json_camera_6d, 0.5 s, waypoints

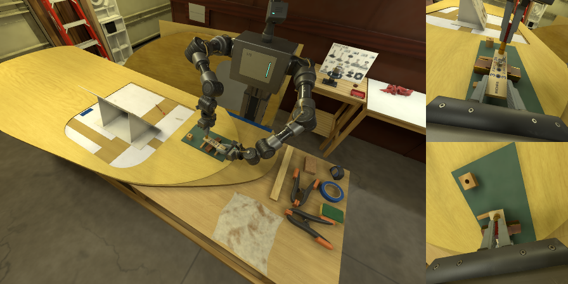R -37 -56 1045, -5 65 76, 62 -58 53, 7. L 46 34 1044, -72 -19 66, 63 -58 52, 37. Base. Camera 892, 4 -63 -77
{"right": {"position": [-0.037, -0.056, 1.045], "rotation": [-0.784, -0.494, 0.375, 0.619, -0.577, 0.533], "gripper": 0.007}, "left": {"position": [0.046, 0.034, 1.044], "rotation": [-0.289, -0.788, -0.543, 0.626, -0.585, 0.516], "gripper": 0.037}, "base": [0.000, 0.000, 0.000]}

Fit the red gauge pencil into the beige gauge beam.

{"right": {"position": [-0.038, -0.054, 1.046], "rotation": [-0.784, -0.492, 0.378, 0.620, -0.585, 0.524], "gripper": 0.000}, "left": {"position": [0.046, 0.035, 1.044], "rotation": [-0.291, -0.788, -0.543, 0.624, -0.587, 0.517], "gripper": 0.025}, "base": [0.000, 0.000, 0.000]}
